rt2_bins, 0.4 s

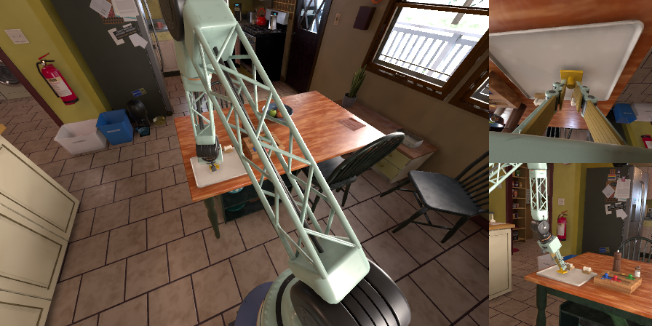R 841 70 61, 55 -12 -82, 21 98 0, 22. Camera 55 180 838, 65 -26 -71, -37 -93 0

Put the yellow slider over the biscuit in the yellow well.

0 136 105 173 128 129 130 226
